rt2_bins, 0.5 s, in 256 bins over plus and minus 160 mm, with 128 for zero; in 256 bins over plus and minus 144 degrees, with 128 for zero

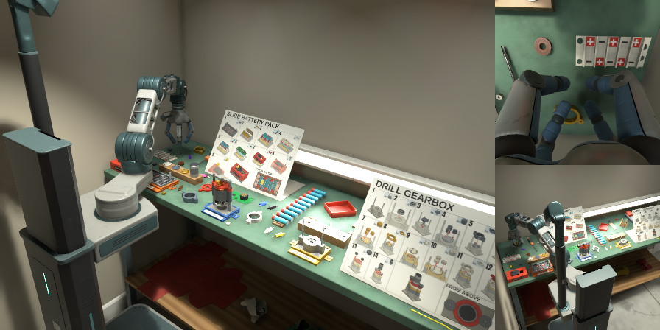R 637 293 91, 0 0 -100, 71 70 0, 38, tips 0 -28 157, 29 0 158, 0 29 158, -29 0 158. Base. Camera -627 -1074 791, 73 55 -41, 61 -79 1

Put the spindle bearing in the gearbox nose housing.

0 142 154 121 128 128 127 194 128 128 128 128 128 128 128 128 128 128 128 128 128 128 128
